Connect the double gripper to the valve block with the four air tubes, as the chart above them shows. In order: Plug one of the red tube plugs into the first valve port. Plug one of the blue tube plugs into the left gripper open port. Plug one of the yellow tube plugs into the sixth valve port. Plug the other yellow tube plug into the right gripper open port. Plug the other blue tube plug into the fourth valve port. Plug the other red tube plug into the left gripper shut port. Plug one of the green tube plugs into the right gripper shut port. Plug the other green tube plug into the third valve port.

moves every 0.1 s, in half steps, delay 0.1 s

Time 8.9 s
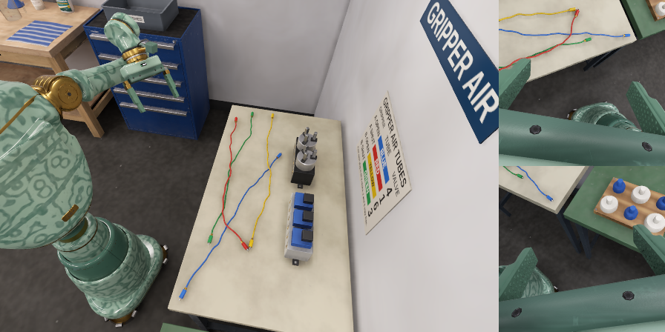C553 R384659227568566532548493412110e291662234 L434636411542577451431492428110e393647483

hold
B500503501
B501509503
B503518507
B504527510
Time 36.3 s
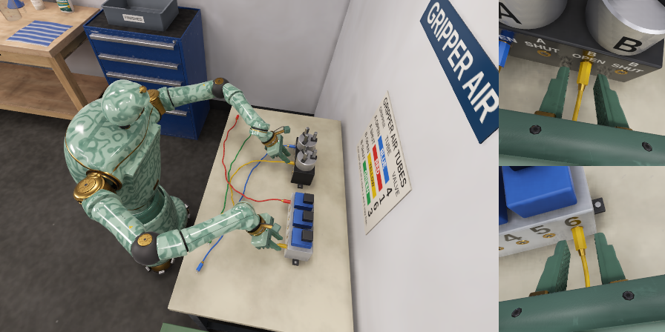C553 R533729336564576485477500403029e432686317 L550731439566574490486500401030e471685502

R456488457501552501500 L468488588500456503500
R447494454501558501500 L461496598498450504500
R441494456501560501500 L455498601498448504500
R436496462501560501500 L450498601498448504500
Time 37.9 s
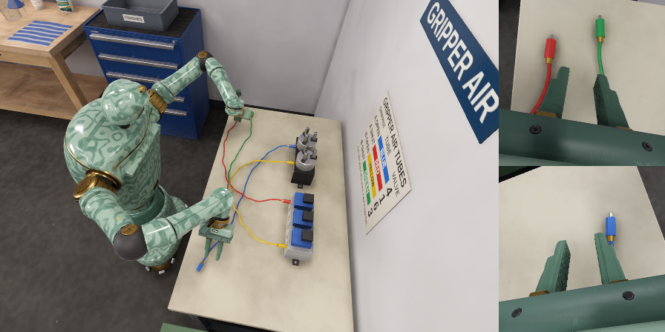C553 R471732326482579442405501530029e425671315 L497734509518579558596499472030e451674537

R464506518501526501500 L460506522500478503500
R481502510501514501500 L477504511
R493502504
hold
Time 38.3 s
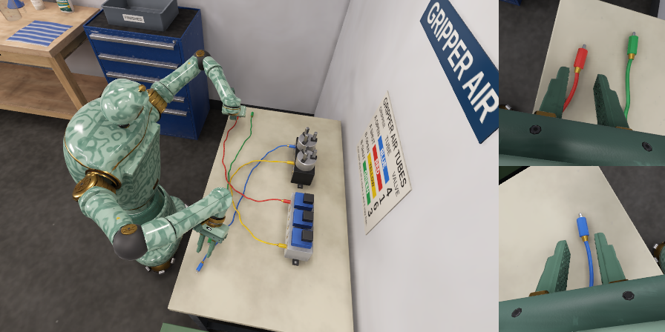C553 R465733329473580446411500545029e425671315 L490735513510580559599500485030e448675540

hold
R493520490 L498514513500506500500
R488540479500498500500 L498530527503512500500
R485548473 L501540533503512500500
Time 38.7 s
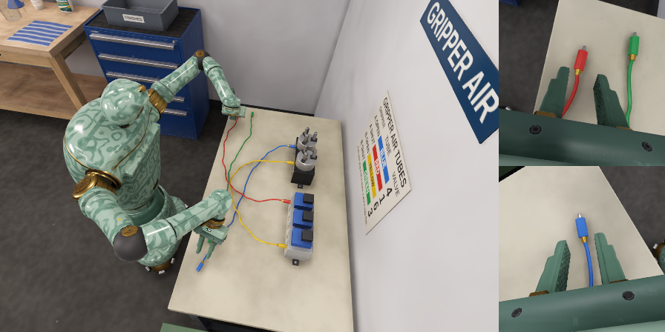C553 R464736327473580446411500545029e425672315 L490738514511580559598500482030e447676541

R486544474 L504538530501508499500
R489534477 L504532524500504500500
R490524484 L502524517
R493514490 L500516511
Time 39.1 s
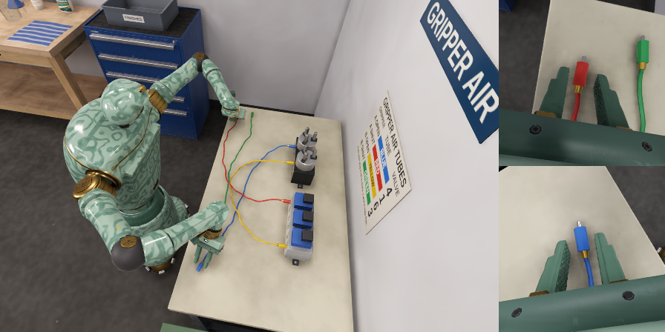C553 R462745322473580446410500544029e423678310 L490745520514579559597500477030e444681545

R497508494 L501508507
hold
R499500499
hold
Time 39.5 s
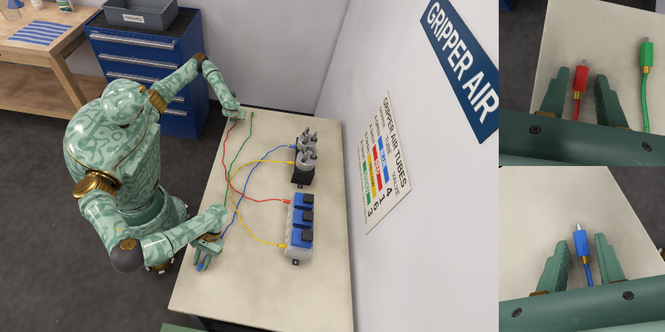C553 R461747321473580446410500545029e422680309 L491747521514579559597500477030e444682546

hold
R499498501499500501470 L499498501500500500470
hold
R500500500500500500500
L499500499
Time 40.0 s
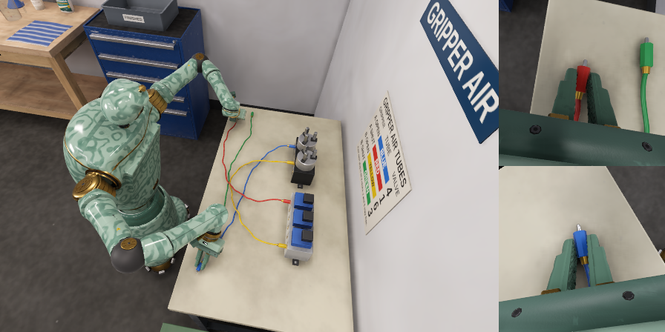C553 R461747321473579445410500544014e423679310 L491747522514579559597500477013e444682546

R500496500 L501498499
R511484497500498500500 L511488497
R527468496 L524474493500502500500
R544454494500494500500 L540462490499504499500
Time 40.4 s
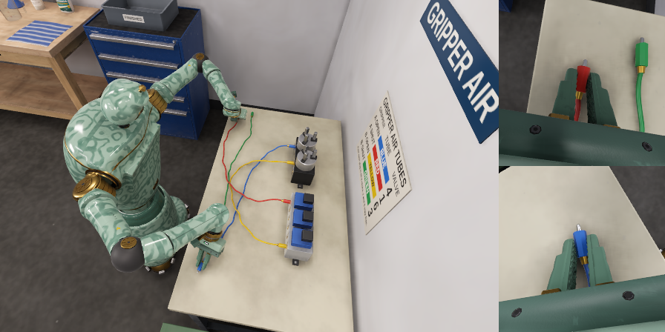C553 R463744321473579445410500544013e423679310 L492745521514579559597500477013e444682546

R561446491500486500500 L555454486499508499500
R581440489500474500500 L571448479500514500500
R598440489500464500500 L581448469500522500500
R603452492499454499500 L589454459500530497500
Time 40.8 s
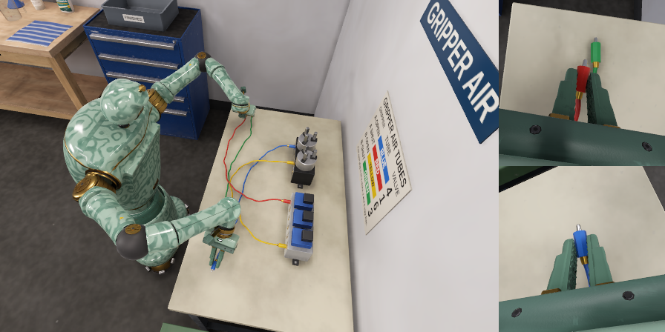C553 R478733319480579443405499531013e426672316 L506736517518579558595501469013e449677540

R602464499500448497500 L590462455500536497500
R593476508500444497500 L587470447500542497500
R586486517501444499500 L585476438499546499500
R576494524501444499500 L575486431499550499500
